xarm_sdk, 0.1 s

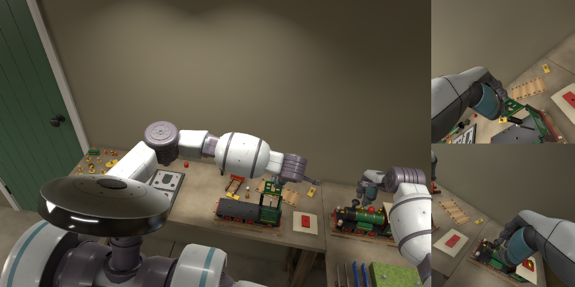R 600 -682 256, 0 0 -100, 100 1 0, 13, tips 22 41 153, 34 75 155, 9 74 154. L 643 -362 224, 7 21 -98, -100 -2 -7, 0, tips 22 -48 152, 34 -67 154, 9 -69 154. Base. Camera -212 -284 1115, 75 15 -64, 21 -98 1
right.set_servo_cartesian([599.9, -681.6, 256.4, 179.9, 0.0, 90.6])
right.set_gripper_position(91)
right.move_thumb(21.5, 41.3, 152.8)
right.move_index(33.9, 74.6, 154.7)
right.move_middle(9.3, 74.4, 154.5)
left.set_servo_cartesian([643.4, -362.4, 223.8, -175.8, 11.9, -87.9])
left.set_gripper_position(0)
left.move_thumb(21.5, -47.8, 152.4)
left.move_index(33.7, -67.1, 154.0)
left.move_middle(8.6, -68.6, 153.9)
base.move(0.0, 0.0, 0.0)

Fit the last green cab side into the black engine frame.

right.set_servo_cartesian([600.0, -681.6, 256.3, 179.9, 0.0, 90.6])
right.move_thumb(20.8, 41.0, 152.9)
right.move_index(33.9, 74.2, 154.7)
left.set_servo_cartesian([643.5, -362.2, 218.9, -175.8, 11.8, -87.9])
left.move_thumb(22.5, -57.6, 149.4)
left.move_index(32.7, -62.1, 152.1)
left.move_middle(8.2, -64.2, 152.0)
